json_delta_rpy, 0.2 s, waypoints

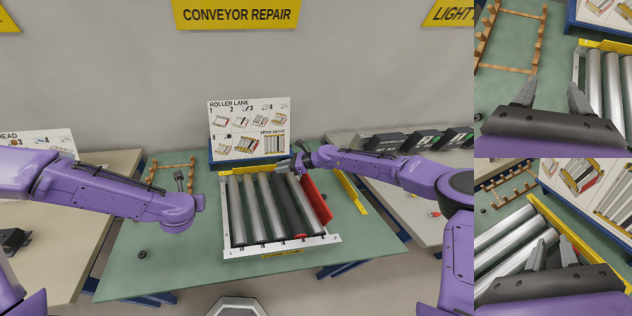R 638 -169 151, 28 74 -62, 93 -36 0, 29. L 443 170 177, 64 9 -77, 15 -99 0, 59. Base. Camera 133 3 684, 72 3 -69, 4 -100 0

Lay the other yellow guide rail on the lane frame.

{"right": {"position": {"x": 17.2, "y": -73.4, "z": -3.3}, "rotation": {"roll": 0.6, "pitch": -0.4, "yaw": -13.0}}, "left": {"position": {"x": -0.4, "y": 0.3, "z": -0.2}, "rotation": {"roll": 0.0, "pitch": 0.0, "yaw": 0.1}}}
